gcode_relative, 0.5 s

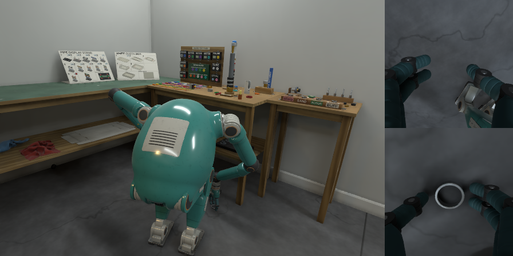R 369 -149 17, 0 0 -100, 83 56 0, 57, tips 0 -38 146, 12 36 147, -12 36 147. L 303 363 319, -4 0 -100, 38 -92 -2, 50, tips 0 34 145, 12 -33 146, -12 -33 147. Base. Camera -993 -399 1074, 90 29 -32, 32 -95 3

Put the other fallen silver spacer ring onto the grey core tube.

T1 G91 G1 X0.0 Y0.0 Z0.0 A0.0 B0.0 C0.0 S33.0
T1 M100 (thumb) 0.0 12.2 0.0
T1 M100 (index) 0.0 -11.9 -0.4
T1 M100 (middle) 0.0 -12.1 -0.2
T2 G91 G1 X0.0 Y0.0 Z0.0 A0.0 B0.0 C0.0 S50.2
